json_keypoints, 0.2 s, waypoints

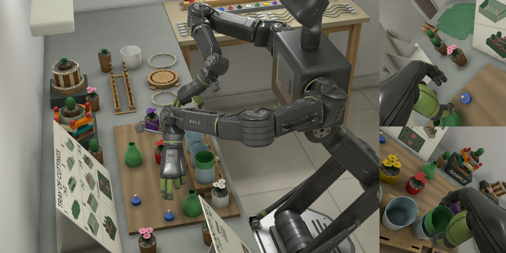R 417 -102 148, 0 -3 -100, 99 -13 0, 56, tips 14 10 124, 23 80 125, 6 82 125, -10 43 56, -22 41 51. L 554 260 139, 0 1 -100, -26 -97 0, 46, tips 15 -16 124, 23 -77 126, 6 -77 126, -10 -40 66, -22 -39 60. Base. Camera 707 1524 1301, -14 -80 -59, -98 20 -4
{"right": {"points": [417.5, -98.6, 268.1, 379.7, -97.3, 148.0, 454.9, -107.1, 148.2], "thumb": [14.1, 10.0, 124.5], "index": [23.3, 80.0, 125.4], "middle": [6.3, 81.7, 125.2], "ring": [-9.9, 43.1, 55.7], "little": [-21.9, 41.4, 50.6]}, "left": {"points": [554.5, 259.7, 259.0, 546.1, 228.4, 138.8, 562.9, 292.1, 139.1], "thumb": [15.4, -16.4, 124.3], "index": [23.5, -77.2, 125.5], "middle": [6.1, -77.3, 125.6], "ring": [-10.0, -39.8, 66.2], "little": [-21.5, -39.1, 59.8]}, "base": [0.0, 0.0, 0.000]}

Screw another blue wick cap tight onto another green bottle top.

{"right": {"points": [417.5, -98.4, 263.1, 386.9, -98.1, 143.1, 447.6, -105.9, 143.2], "thumb": [14.2, 25.4, 123.4], "index": [23.4, 74.6, 124.6], "middle": [6.2, 72.2, 123.4], "ring": [-10.1, 43.3, 55.6], "little": [-21.2, 40.6, 51.3]}, "left": {"points": [554.4, 259.5, 259.4, 546.0, 228.1, 139.3, 562.8, 292.1, 139.6], "thumb": [15.5, -15.7, 124.3], "middle": [6.4, -78.0, 125.5], "ring": [-10.1, -39.9, 66.3], "little": [-21.3, -39.1, 59.8]}}
